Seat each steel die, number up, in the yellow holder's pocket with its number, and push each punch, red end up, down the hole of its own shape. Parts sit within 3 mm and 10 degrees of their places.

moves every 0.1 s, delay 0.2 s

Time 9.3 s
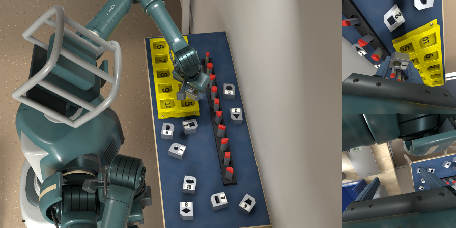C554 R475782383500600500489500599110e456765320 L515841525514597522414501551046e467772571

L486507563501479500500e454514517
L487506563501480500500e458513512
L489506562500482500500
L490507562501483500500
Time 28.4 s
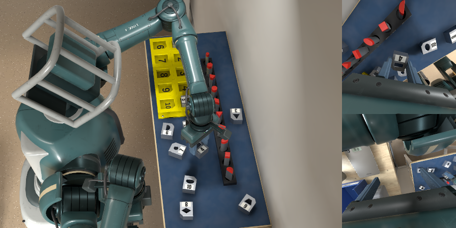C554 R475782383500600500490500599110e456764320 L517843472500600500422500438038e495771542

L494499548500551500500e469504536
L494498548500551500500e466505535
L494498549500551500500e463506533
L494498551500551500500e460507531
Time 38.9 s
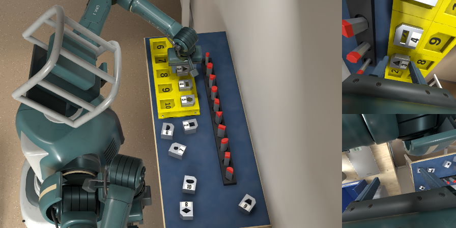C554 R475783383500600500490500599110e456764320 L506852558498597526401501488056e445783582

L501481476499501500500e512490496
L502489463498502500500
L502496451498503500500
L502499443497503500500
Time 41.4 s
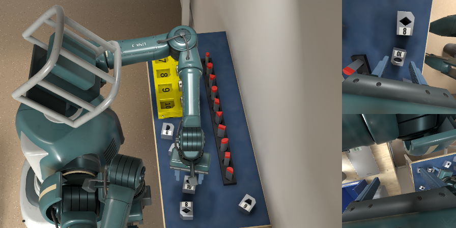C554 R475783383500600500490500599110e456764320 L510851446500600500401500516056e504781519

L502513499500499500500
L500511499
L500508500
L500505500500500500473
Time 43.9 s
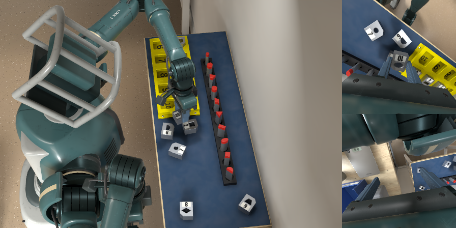C554 R475782383500600500490500599110e456764320 L504844504501600499460501592038e473779569

L480504531500514501500
L485511520501508500500
L490517512501504500500
L496513505500502500500
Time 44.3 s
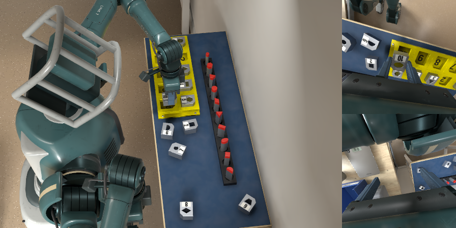C554 R475782383500600500490500599110e456764320 L494846521500600500487500599038e449783581

L499505502
L500501500
hold
hold
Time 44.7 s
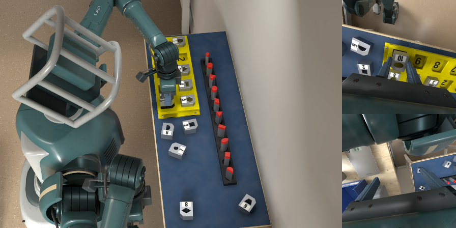C554 R475783383500600500490500599110e456764320 L493850523500600500489500599038e447785581

hold
L501502499
L502505499501500500500
L502506499
L501506500
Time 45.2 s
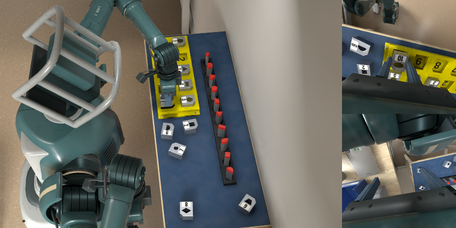C554 R475783383500600500490500599110e456764320 L493851522500600500488500599038e448785581

L500506500
L500506500
L500505500
L500504500
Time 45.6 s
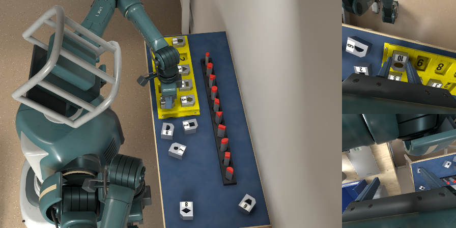C554 R475783383500600500490500599110e456764320 L493854522500600501489499599038e449786581

L500502500
hold
hold
L500502500500500500510
hold
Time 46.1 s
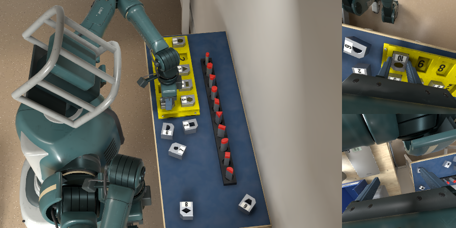C554 R475783383500600500490500599110e456764320 L493856522500600501489499599038e449786581

hold
hold
L499494500
L499483500
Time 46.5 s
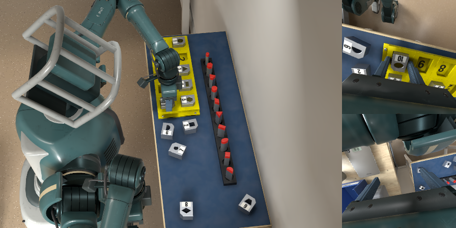C554 R475783383500600500490500599110e456764320 L493856522500600501489499599048e450786581

L502475497e500489500
L506473492500501500500
L512477482500503499503
L520484470500505498500
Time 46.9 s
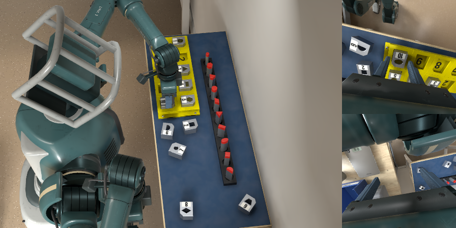C554 R475783383500600500490500599110e456764320 L493850522501600501488499599048e449784581

L527490459500507497505
L531495452500509497500
L533498449500512496505e554491463
L534500448499513495500e548492460
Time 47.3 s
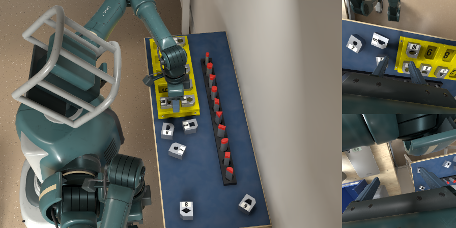C554 R475782383500600499490501599110e456764320 L503842507504600501497500600055e470779571

L535500448499514495500
L535500448499515495500
L535500447498515494500
L535500447498515494500
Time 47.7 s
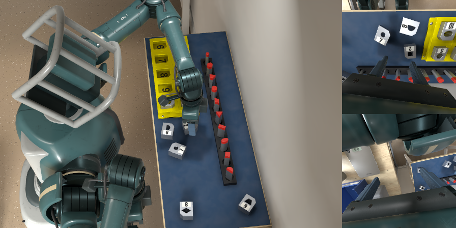C554 R475783383501600499490501599110e456764320 L516842487509600499514499599060e486777557

L535499447498515494503
L535499447497515495500
L534501448497514495500
L535502448497513495500
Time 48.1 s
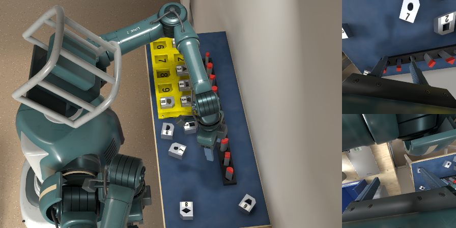C554 R475782383501600499490501599110e456764320 L531841464516599495536499593062e499778537

L533504450498511496500
L530508455498509496500
L524513464498506497500
L517519476499504498500
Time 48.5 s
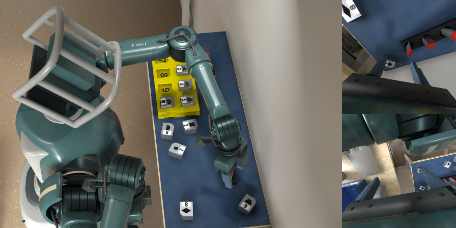C554 R475783383500600499490501599110e456764320 L545842442519597488553500585063e505782516

L511518488
L505511497
L502504501499500499500
L501501501
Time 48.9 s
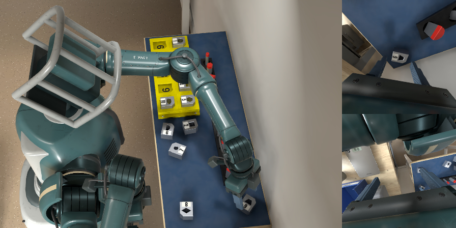C554 R475783383500600500490501599110e456764320 L553849430520597486559500581063e505787503

hold
hold
L501506500
L502512499
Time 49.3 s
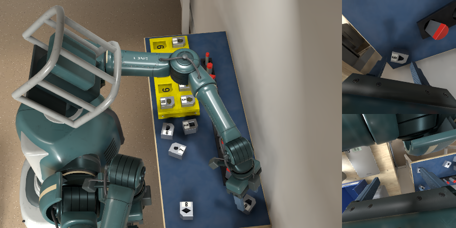C554 R475783383500600500490500599110e456764320 L553850430521597485559500581063e506788503

L502513499
L501510500
L500508500
L500505500500500500473
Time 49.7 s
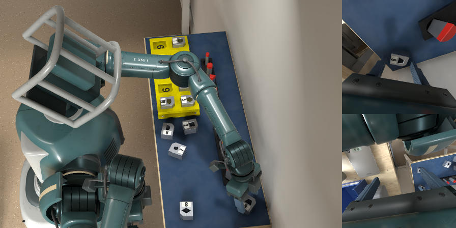C554 R475783383500600500490500599110e456764320 L554854430521597485559500581063e505790502

L500503500
hold
hold
hold
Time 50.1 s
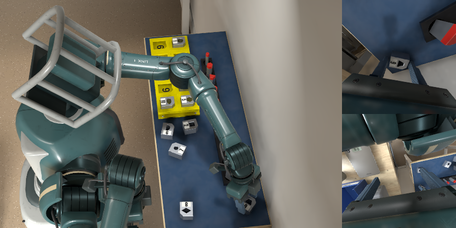C554 R475783383500600500490500599110e456764320 L554856430521597485559500581050e505792502

hold
L500498500
L499488501
L496476501500498500500
L484474503500488500500
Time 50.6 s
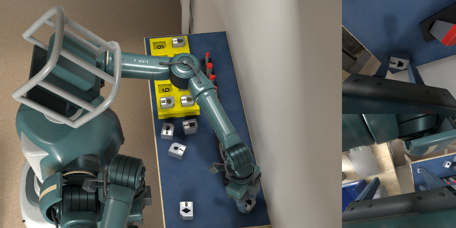C554 R475783383500600500490500599110e456764320 L554855430521597485559500581046e505791502

L470479506500478500500
L461486515501467500500e499477515
L458491522501459501500
L462495530500453501500
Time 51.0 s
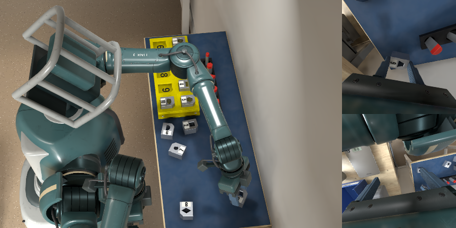C554 R475783383500600500490500599110e456764320 L545846432524596490538500592046e506785506

L468497536500450500500
L474498540501449500500
L479498541501449501500
L484498540500449501500
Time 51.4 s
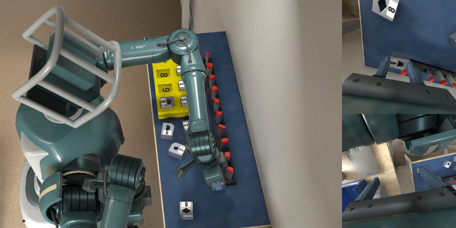C554 R475783383500600500490500599110e456764320 L529844445525597507470501595046e505778513

L486498539500449500500
L487498538501449500500
L487498537501449501500
L487498536501449501500
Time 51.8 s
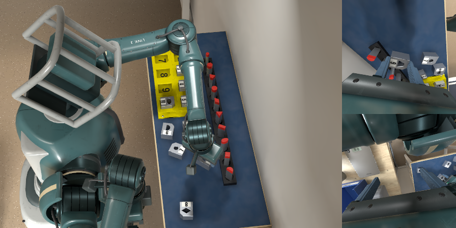C554 R475783383500600500490500599110e456764320 L522844464511597523408501540046e503777524

L487498535501449500500
L488498533501449500500
L488498532500449500500
L488498531500449500500e482499535
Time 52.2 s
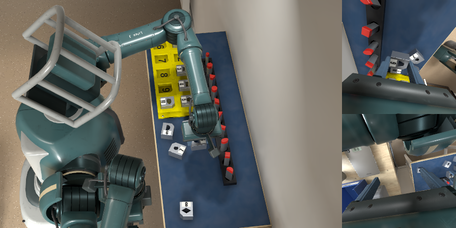C554 R475783383500600500490500599110e456764320 L517843477494597525403500474046e500778533

L488498531501450500500e479499536
L489498531501450500500e475500537
L490498531501450500500e471501538
L490497531500449500500e466501538
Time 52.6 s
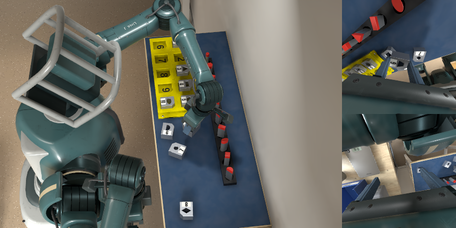C554 R475782383500600500490500599110e456764320 L511843491478597513448500415046e493778548

L491497532500449500500e461501538
L491498533501450501500e458502535
L491498534501450501500e454502532
Re497498500 L491497536500450501500e449504530
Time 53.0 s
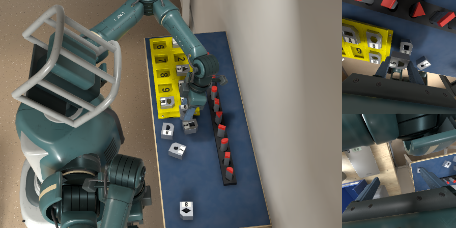C554 R475782383500600500490500599110e456764320 L507842505476597494522499402046e478779565

L490497538500450500500e444505527
L488498541501450500500
L485498543501451501500
L481500540500456501500
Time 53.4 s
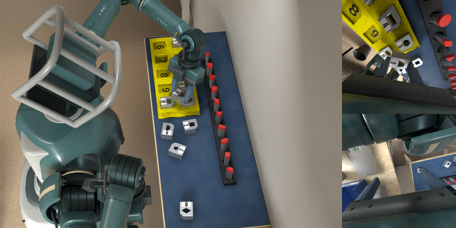C554 R475782383501600500490500599110e455764320 L503842521486597478583499444046e456781579

L477505534500464500500
L479514523500475500500
L484522513500485501500
L491518505500493501500
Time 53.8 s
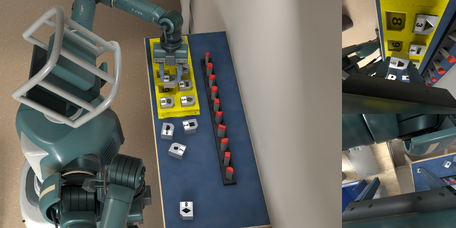C554 R475782383500600500490500599110e455764320 L494843538501597474600499502046e429786584

L497508501
L500501500
hold
hold
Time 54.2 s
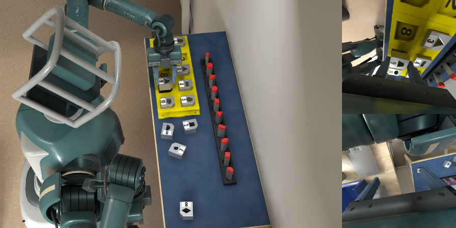C554 R475782383500600500490500599110e455764320 L491850540503597474599500511046e421788584

L499502499501500500500
L499505498
L499506498
L500506500
L500506500
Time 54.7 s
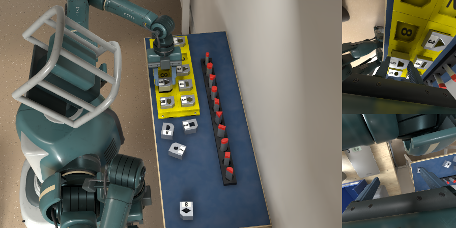C554 R475783383500600500490500599110e455764320 L490851539503597475599500511046e421788584

L500506500500499500500
L500505500
L500504500
hold
